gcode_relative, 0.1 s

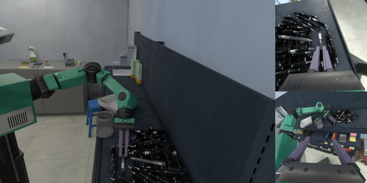R 311 -78 251, 18 85 -50, 82 -41 -39, 80. L 547 247 20, 41 -51 -76, -78 -63 0, 10. Camera 897 -178 511, -53 76 -38, 80 59 5

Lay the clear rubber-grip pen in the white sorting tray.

T2 G91 G1 X-0.5 Y1.1 Z12.1 A0.0 B0.0 C0.0 S0.0
